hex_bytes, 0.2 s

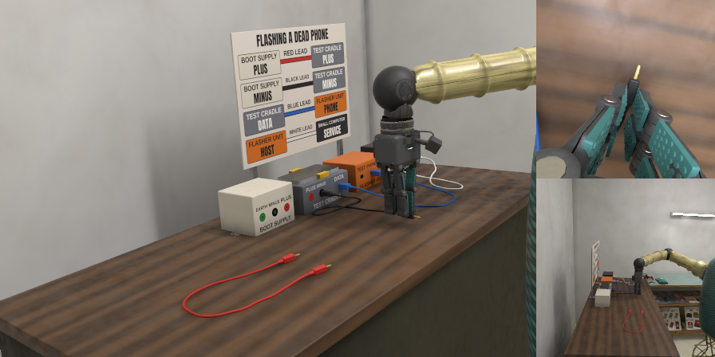R 232 360 1166, 0 100 0, -74 0 -68, 10. Base. Camera 400, -2 24 97, 100 8 0

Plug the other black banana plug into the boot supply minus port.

7DD83674D7FC7FEA4DFFE800800800
